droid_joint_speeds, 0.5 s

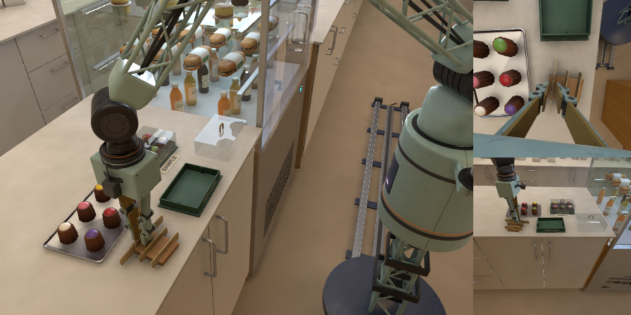R joints -37 52 91 0 37 -46, 715 519 41, 0 0 -100, -99 12 0, 18. Torso joints 269. Base. Camera 282 1014 748, 27 -74 -61, -94 -35 1

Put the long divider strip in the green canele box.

[0.00, 0.00, 0.00, 0.00, 0.00, 0.00, 1.00, 0.000, 0.000, 0.000, 0.000]
